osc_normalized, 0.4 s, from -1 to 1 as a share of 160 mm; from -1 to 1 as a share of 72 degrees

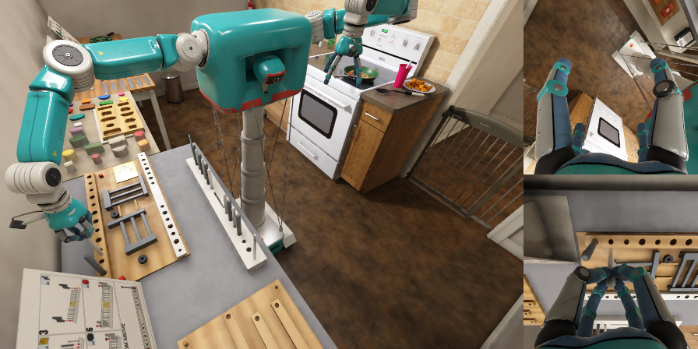R 292 -735 181, -1 -1 -100, -68 73 0, 6, tips 0 -10 122, 10 0 122, 0 10 122, -10 0 122. L 330 151 445, 0 0 -100, 0 -100 0, 126, tips 0 73 123, 73 0 123, 0 -73 123, -73 0 123. Base. Camera 858 -546 764, -59 42 -69, 56 83 3

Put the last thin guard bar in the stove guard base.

[0.223, 0.619, -0.003, 0.000, 0.000, 0.000, 1.00, 0.000, 0.000, 0.000, 0.000, 0.000, 0.000, 0.000, 0.000, 0.000, 0.000, 0.000, 0.000, 0.000, 0.000, 0.000, 0.000, 0.000, 0.000, -1.00, 0.000, 0.000, 0.000, 0.000, 0.000, 0.000, 0.000, 0.000, 0.000, 0.000, 0.000, 0.000, 0.000, 0.000, 0.000]
